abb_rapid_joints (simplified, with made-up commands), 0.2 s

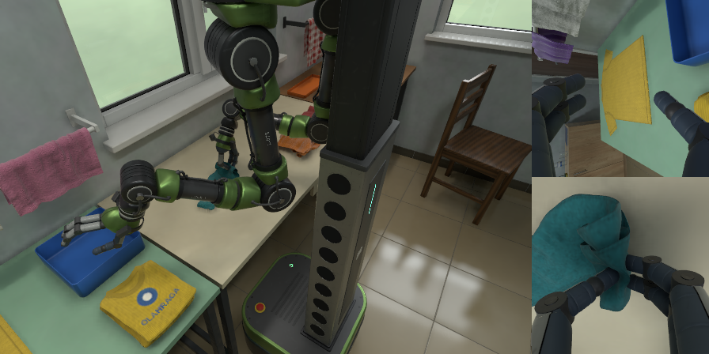R joints -16 -4 103 37 -88 107, 419 -57 202, 0 -2 -100, 2 -100 2, 4, tips 0 -10 142, 12 11 145, -12 12 145. L joints 58 -15 134 10 -96 2, 334 561 387, 57 69 -44, -14 -45 -88, 70, tips 0 44 146, 12 -44 147, -12 -43 147. Torso joints 658. Base. Camera -326 715 979, 46 -64 -62, -82 -57 -3
T_ROB_R: MoveAbsJ [-16.0,-4.3,103.5,37.4,-88.0,107.1], v10, fine, tool0;
T_ROB_R: g_MoveTo 3.9;
T_ROB_R: Set_thumb [0.0,-9.7,141.8];
T_ROB_R: Set_index [11.5,10.7,144.7];
T_ROB_R: Set_middle [-11.5,11.9,145.0];
T_ROB_L: MoveAbsJ [58.3,-15.2,134.4,9.9,-95.8,1.6], v10, fine, tool0;
T_ROB_L: g_MoveTo 70.4;
T_ROB_L: Set_thumb [0.0,44.1,145.7];
T_ROB_L: Set_index [11.5,-43.5,146.8];
T_ROB_L: Set_middle [-11.5,-43.3,146.6];
Set_torso [657.5];
Set_base [0.0,0.0,0.0];

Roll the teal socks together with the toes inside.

T_ROB_R: MoveAbsJ [-21.8,-2.2,103.0,29.4,-89.0,112.6], v200, fine, tool0;
T_ROB_R: g_MoveTo 0.0;
T_ROB_R: Set_thumb [0.0,7.9,132.8];
T_ROB_R: Set_index [11.5,-5.4,137.4];
T_ROB_R: Set_middle [-11.5,-3.9,138.4];
T_ROB_L: g_MoveTo 70.0;
T_ROB_L: Set_thumb [0.0,43.9,145.3];
T_ROB_L: Set_index [11.5,-43.8,146.7];
T_ROB_L: Set_middle [-11.5,-43.7,146.6];
Set_base [0.0,-0.1,0.0];
